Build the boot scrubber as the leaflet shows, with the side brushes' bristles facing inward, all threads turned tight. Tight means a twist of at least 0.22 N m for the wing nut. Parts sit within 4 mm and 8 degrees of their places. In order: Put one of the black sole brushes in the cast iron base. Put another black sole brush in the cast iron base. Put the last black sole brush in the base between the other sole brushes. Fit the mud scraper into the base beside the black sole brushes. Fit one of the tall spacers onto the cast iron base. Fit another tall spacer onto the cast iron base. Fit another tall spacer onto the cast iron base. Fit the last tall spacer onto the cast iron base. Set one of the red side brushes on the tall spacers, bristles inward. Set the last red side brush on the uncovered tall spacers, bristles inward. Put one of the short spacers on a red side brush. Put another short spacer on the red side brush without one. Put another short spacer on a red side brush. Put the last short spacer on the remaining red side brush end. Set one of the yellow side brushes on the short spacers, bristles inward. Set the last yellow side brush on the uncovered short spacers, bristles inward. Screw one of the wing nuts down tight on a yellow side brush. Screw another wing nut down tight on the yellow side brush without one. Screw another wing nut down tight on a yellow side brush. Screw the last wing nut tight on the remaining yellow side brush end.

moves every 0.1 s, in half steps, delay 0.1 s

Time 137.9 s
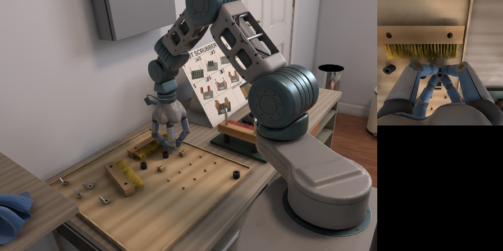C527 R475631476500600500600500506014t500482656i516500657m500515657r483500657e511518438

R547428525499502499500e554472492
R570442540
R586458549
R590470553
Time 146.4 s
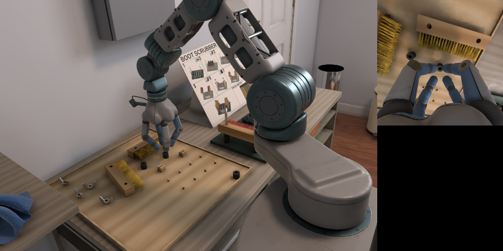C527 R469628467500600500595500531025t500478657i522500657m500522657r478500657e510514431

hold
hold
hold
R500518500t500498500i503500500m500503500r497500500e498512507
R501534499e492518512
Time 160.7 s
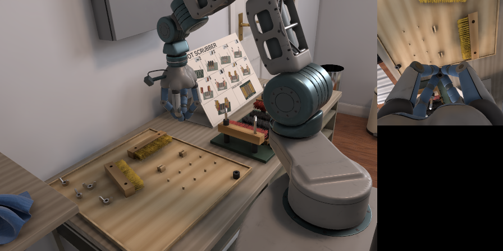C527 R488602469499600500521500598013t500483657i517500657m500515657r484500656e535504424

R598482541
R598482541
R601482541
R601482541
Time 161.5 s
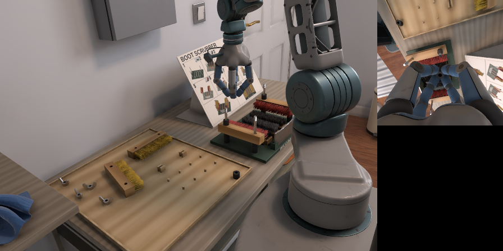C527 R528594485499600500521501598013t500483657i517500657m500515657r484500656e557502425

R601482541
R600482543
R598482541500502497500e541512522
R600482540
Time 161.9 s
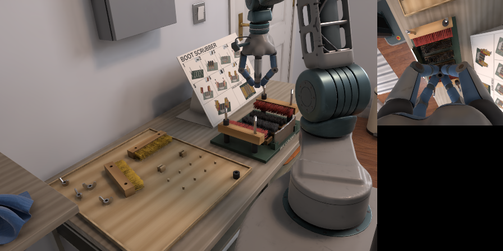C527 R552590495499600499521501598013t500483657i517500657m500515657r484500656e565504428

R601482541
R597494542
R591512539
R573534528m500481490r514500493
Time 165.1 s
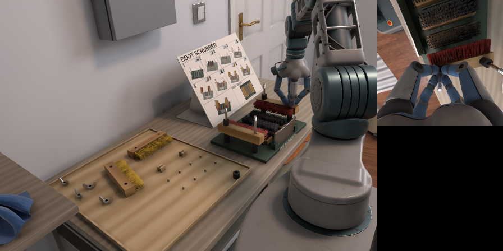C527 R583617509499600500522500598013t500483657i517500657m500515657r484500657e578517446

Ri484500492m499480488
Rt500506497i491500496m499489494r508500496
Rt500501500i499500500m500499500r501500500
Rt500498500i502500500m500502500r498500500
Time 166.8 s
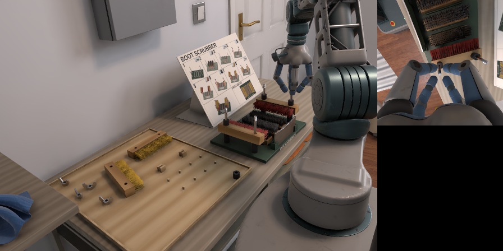C527 R583605509499600501522499598026t500477658i522500658m500522657r478500658e579513441

hold
hold
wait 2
Rt500492503i513500504m500508503r487500504
Rt500470506i542500507m500530507r458500507
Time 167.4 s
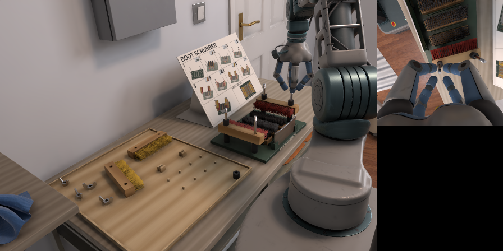C527 R583603509499600500522500598026t500477658i522500658m500522657r478500658e578513441

Rt500450504i570500499m500554504r430500499
Rt500440497i585500479m500561498r414500479
Rt500457494i565500475m500546494r435500475
Rt500477494
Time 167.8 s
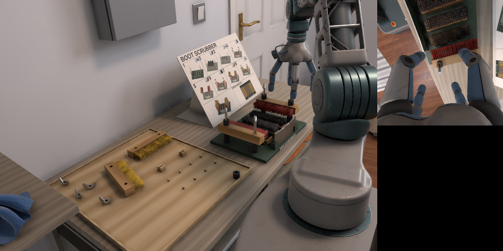C527 R583603509499600500522500598120t500430663i585500661m500568664r415500661e578513441

Ri516500488r485500489
Rr493500494
R500498500t500504500i503500497m500497499
R499484499t500512500m500489499
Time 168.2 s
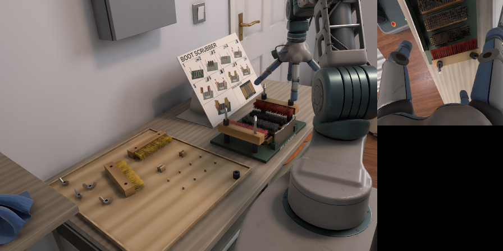C527 R583603509499600500522500598160t500407657i622500640m500593658r378500640e578513441

R496466496t500512500i501500499
R483450478500504500500t500511499m500489499
R466446458500508500500t500511500m500489500
R448464439499512499500t500512500m500488500
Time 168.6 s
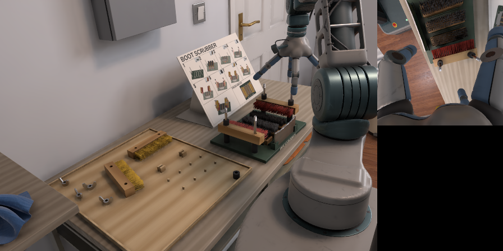C527 R582597507499600501523500597143t500420658i624500638m500582657r376500638e578510438

R438490424499516499500t500512500m500488500
R433506418497516500500t500511500m500488500
R431510414499516501500t500512500m500488500
R433512415499516501500t500512500m500488500e490480437
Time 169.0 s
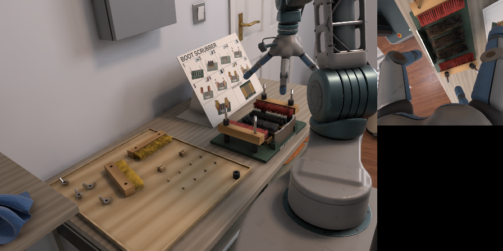C527 R571593494500600501531499595118t500433658i624500638m500569657r376500638e572503424

R433512415497516500500t500512500m500488500
R433512415497516500500t500512500m500488500
R431512417499516501500t500512500m500488500
R431512417499516501500t500512500m500488500
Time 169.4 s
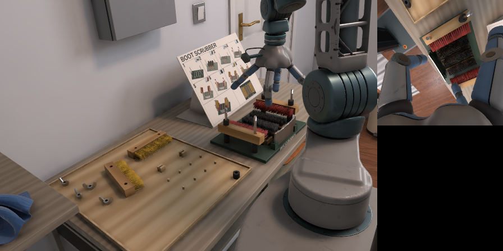C527 R555595474500600501544499590086t500449658i624500638m500554658r376500638e570499410

R433510415499516501500t500512500m500488500
R431512417497516500500t500512500m500488500
R431512417497516500500t500513500m500488500e509504468
R433514418499516501500t500511500m500488500e522504483
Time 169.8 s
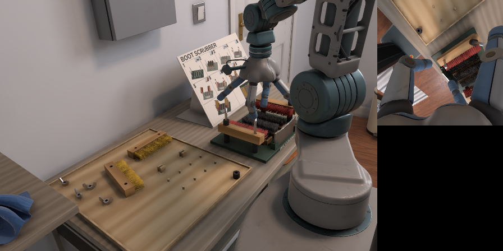C527 R543598458500600501553499585061t500462658i624500638m500542658r376500638e568499398

R434516420499514501500t500506500m500488500e523502498
R439532426499514501500t500504499m500495499e509498519
R446552436497512500500t500512495i496500504m500483493r503500502e487494536
R464572457497508503500t500504498i500500501m500495498r501500500e463494546
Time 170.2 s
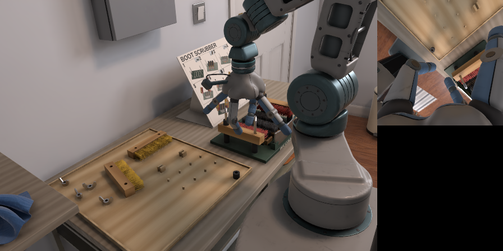C527 R527603440501600501564499577034t500474658i624500638m500527658r376500638e572499397

R480582475497504503500t500508497i496500504m500487495r503500503e448500549
R491580490t500494503i502500498m500505504r498500499e443506548
R497572497e447512542
R499556501m500507504e461514532
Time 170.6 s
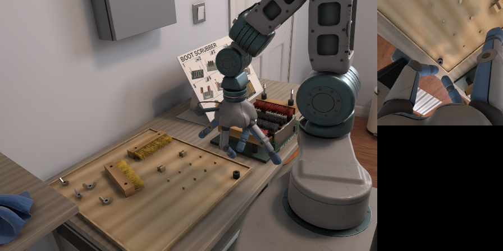C527 R522619433501600500567500574016t500482655i622500640m500517654r378500640e562499407

R501538501i501500499e478512520
R501518501t500499500
Rm500501500
hold
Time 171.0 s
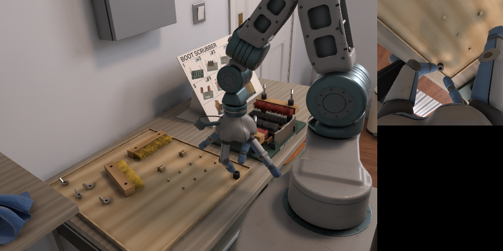C527 R522627433500600499567500574029t500476658i624500638m500524658r376500638e556502412

hold
R500510500
R501522501
R501530501e487516512
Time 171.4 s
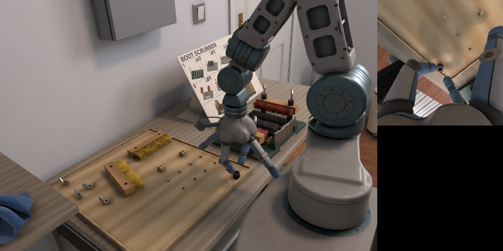C527 R522629433500600499567500574030t500476657i624500638m500524658r376500638e555502413

R503530500503500500500e488520508
R501524499e487516506
R497516500e490510506
R499510501
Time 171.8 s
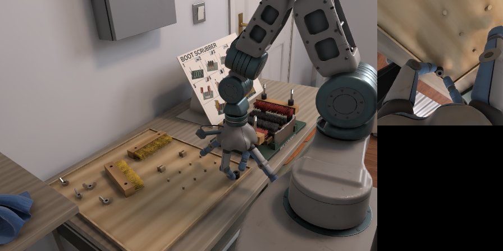C527 R523634433500600501567500574030t500475657i624500638m500525658r376500638e551505415

hold
R500500500
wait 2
Rt500505500m500495500
hold
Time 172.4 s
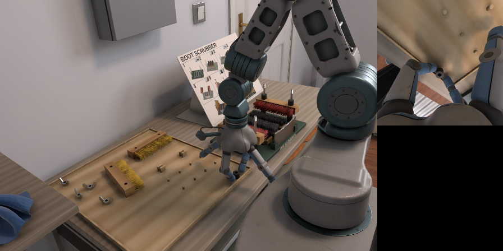C527 R523635433500600501567500574030t500476657i624500638m500525658r376500638e551506415

Rt500505500m500495500
Rt500505500m500495500
Rt500505500m500495500
Rt500505500m500494500
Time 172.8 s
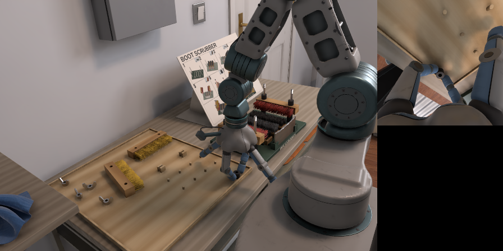C527 R523635433500600501567500574019t500481658i624500638m500519658r376500638e551506415

Rt500503498m500495497
Rt500507496i496500504m500488493r503500503
Rt500511493i493500506m500481489r507500506
Rr507500506
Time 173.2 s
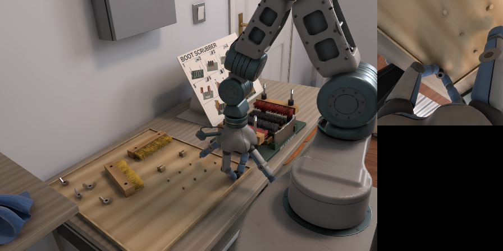C527 R523635433500600501567500574016t500483658i624500638m500518658r376500638e551506415

R500490500t500511494i493500505r507500506
R500470500i493500505m500482490r507500505e528492480
R503444503i493500505r507500505e557484465
R507420507500498500500i493500505r507500505e572480457
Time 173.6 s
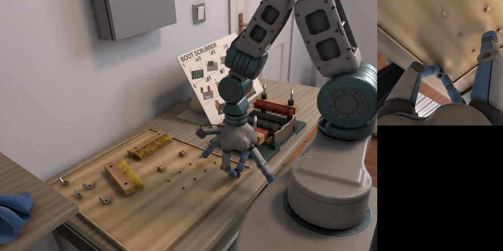C527 R522632433500600501567500574014t500484656i615500646m500517657r385500646e553505414

R513406521499494499500t500510495i493500505r507500505e573480459
R523404538499490499500i493500504r507500505
R536414559497486500500i493500504r504500502
R545428572499482499500r500500499
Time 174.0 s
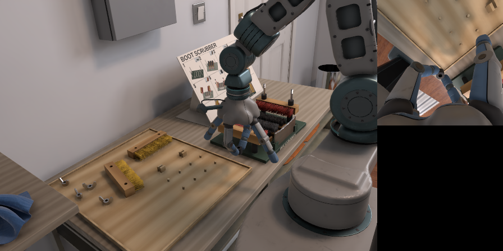C527 R525614437500600501564500577014t500484656i607500651m500517657r393500651e569501405

R551438581499480499500i494500503r497500498
R552442582499480499500
R548454575500482500500i496500502r503500502
R540474563501484499500i497500501r503500501
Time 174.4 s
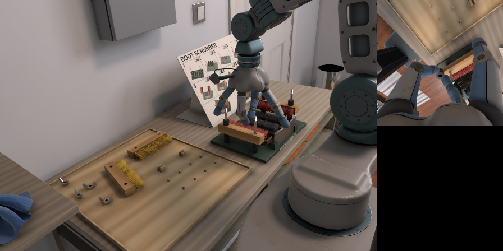C527 R535600453500600500553501585014t500484656i600500655m500517657r392500651e575500404

R527498543501490499500
R513516521
R504520504r505500502
R500512500r507500504
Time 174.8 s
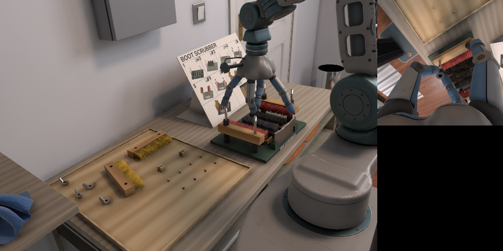C527 R541598463500600500546501589014t500484656i597500656m500517657r395500652e575501408

hold
hold
hold
R497506497
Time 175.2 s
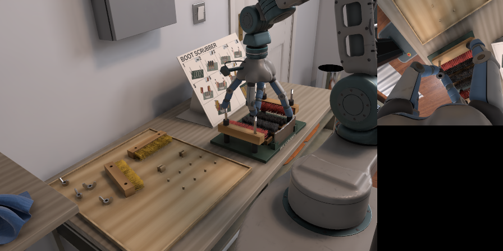C527 R541599463500600500546500589014t500484656i597500656m500517657r402500656e575501408

R498514494500500497500
R499516496
R499514499
R500510500
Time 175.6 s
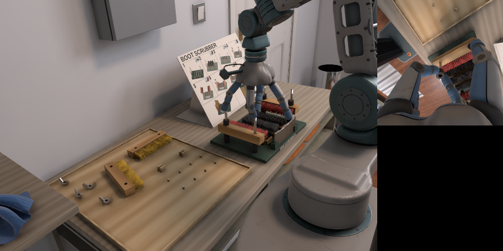C527 R541602462501600500546499589014t500484656i597500656m500517657r402500656e574501409

hold
hold
hold
R500512500501500504500
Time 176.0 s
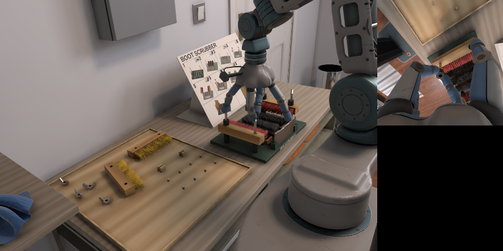C527 R541603462501600500546499589014t500484656i597500656m500517657r402500656e574501410

R500526500502500506500
R500540500
R499548499
R499544499
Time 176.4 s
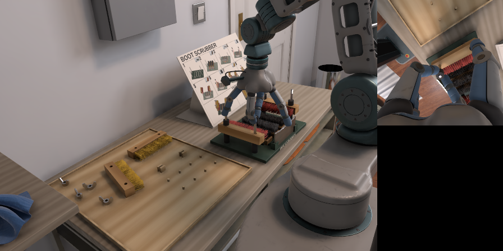C527 R541608462499600501546500589013t500484656i597500656m500517657r402500656e573502411

R500534500
R500524500
R499518499
hold
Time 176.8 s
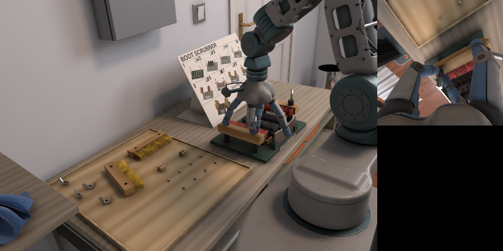C527 R541616462499600501546500589013t500484656i597500656m500517657r402500656e571503415

R500502500
hold
hold
Rt500507497m500486493
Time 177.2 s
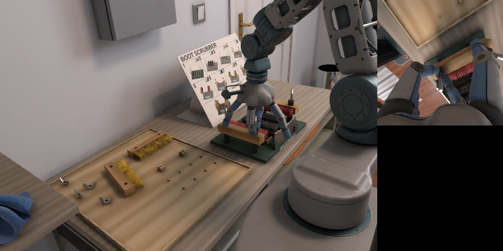C527 R541617462499600501546500589013t500484656i597500656m500517657r402500656e570504416

Rt500503499m500495498
Rt500499500m500501500
Rt500497500m500503500
Rt500497499m500503499
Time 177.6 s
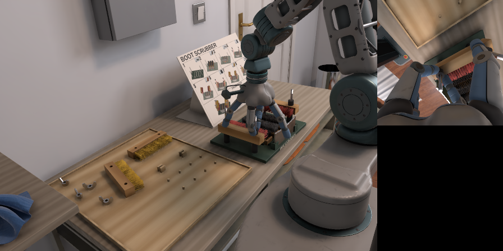C527 R541617462499600501546500589015t500484657i597500656m500517657r402500656e570504416

hold
hold
Rt500498501i512500494m500501501r488500493
R500498500t500498501i518500490m500502501r485500491
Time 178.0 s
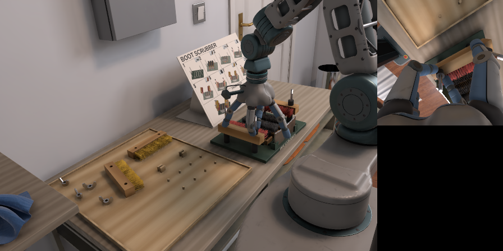C527 R541617462499600501546500589021t500481656i597500656m500520657r402500656e570504416

R500482500t500498501i515500491r485500491
R500464500i514500490r486500490
R499446499i512500491r487500490
R499440499
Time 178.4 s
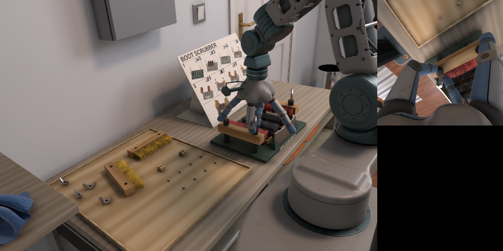C527 R541613462499600501546499589025t500479657i614500646m500522657r386500647e572503413

R500448500t500499500i506500495r494500495
R500466500
R500484500
Rr499500499
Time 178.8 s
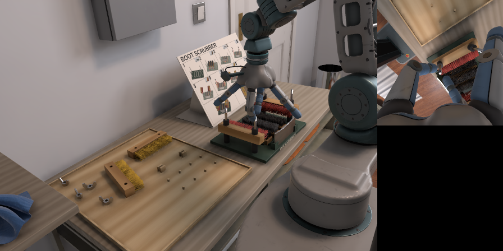C527 R541603462498600502546499589026t500478657i623500639m500522657r377500639e575501408

hold
R500500500
hold
Rt500497502i499500501m500504501r501500501
Rt500480506i492500506m500521506r508500507
Rt500457506i481500513m500546506r519500513
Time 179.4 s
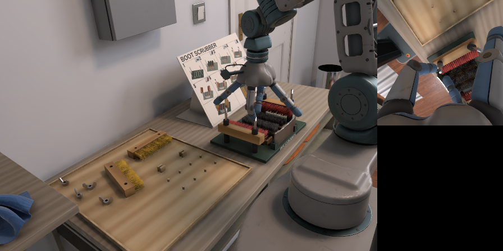C527 R541602462499600501546500589027t500477657i624500639m500523658r376500638e575501408

Rt500441500i474500516m500560500r526500516
Rt500449494i477500513m500553494r524500513
Rm500533493
hold
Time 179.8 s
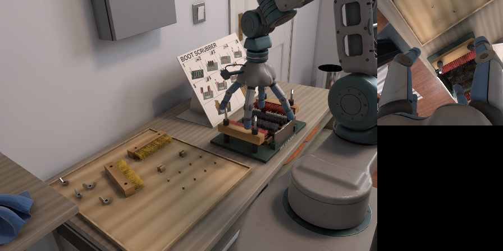C527 R541602462499600501546500589140t500419661i601500654m500578662r399500654e575501408

Rt500496499
Rr501500501
R499490501t500513501i487500501m500488500r513500501
R496472501t500512500i487500500m500488500
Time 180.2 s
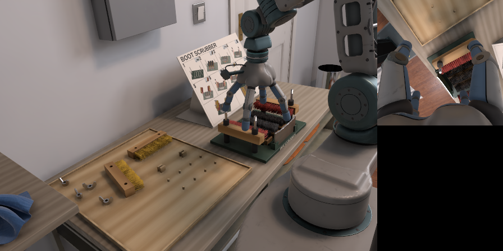C527 R541602462499600501546500589160t500406657i594500657m500593658r406500657e575501408

R480458504500496500500t500511500i489500500m500489500r511500500
R453454510500490500500t500509499i490500499m500490499r510500499
R425470515499486499500t500511500i489500500m500489500r510500500
R405498517499482499500t500511500i489500500m500489500r510500500e449514542
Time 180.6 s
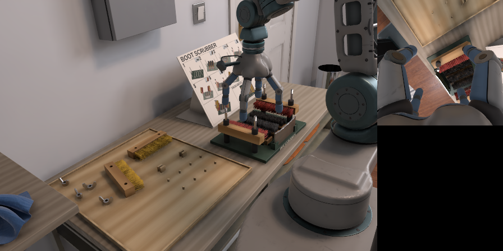C527 R536594463498600502543499590139t500421658i580500658m500579658r420500658e574500407

R398520518500482500500t500509500i489500500m500490500r511500500
R397530519500482500500t500507500i488500500m500488500r512500500
R395530521500480500500t500503500i497500500m500497500r502500500
R395530521500480500500t500506500i492500500m500492500r507500500
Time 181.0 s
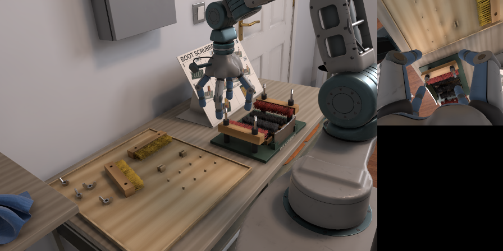C527 R516596467499600500531500595114t500433658i566500658m500566658r433500658e561503417

R397530519503482500500t500500499i501500500m500502500r499500500
R397530519503482500500t500499500
R394530519500480500500
R397528519500480500500
